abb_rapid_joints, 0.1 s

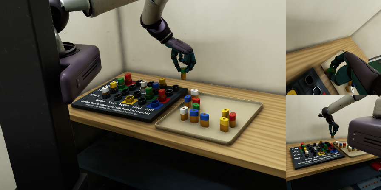R joints 51 82 57 79 70 -76 -58, 581 -279 128, 0 0 -100, 5 -100 0, 15, tips 15 31 124, 24 61 125, 6 61 125, -10 42 56, -22 41 51. Torso joints 912. Camera -842 -457 629, 90 22 -39, 20 -98 -9
MoveAbsJ [51.4,82.3,56.5,78.7,69.8,-75.6,-57.6], vmax, fine, tool0;
g_MoveTo 14.9;
Set_thumb [15.2,31.0,123.7];
Set_index [23.5,60.9,125.1];
Set_middle [6.3,60.7,124.9];
Set_ring [-10.0,42.0,56.3];
Set_little [-21.7,41.4,51.0];
Set_torso [912.4];

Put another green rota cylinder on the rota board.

MoveAbsJ [41.0,85.3,59.0,70.1,75.2,-85.1,-49.8], vmax, fine, tool0;
g_MoveTo 0.4;
Set_thumb [16.2,46.0,118.7];
Set_index [22.5,52.9,122.1];
Set_middle [5.3,53.7,121.9];
Set_ring [-10.2,43.6,55.6];
Set_little [-21.1,40.7,51.5];
